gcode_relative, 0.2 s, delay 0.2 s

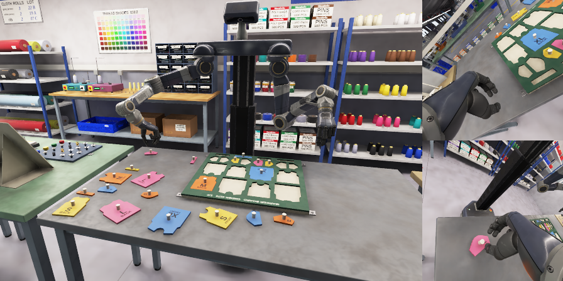R 397 -416 62, -1 0 -100, -76 64 1, 22, tips 15 28 124, 24 65 125, 6 66 125, -10 40 66, -22 39 60. L 342 419 118, 0 0 -100, -100 0 0, 21, tips 15 -28 125, 23 -65 125, 6 -65 125, -10 -41 66, -21 -39 60. Base. Camera 1535 224 513, -91 -25 -33, -26 97 -1

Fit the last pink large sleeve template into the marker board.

T1 G91 G1 X-0.1 Y-0.7 Z-2.7 A0.0 B0.0 C0.0 S22.1
T2 G91 G1 X0.0 Y0.0 Z0.0 A0.0 B0.0 C0.0 S20.9
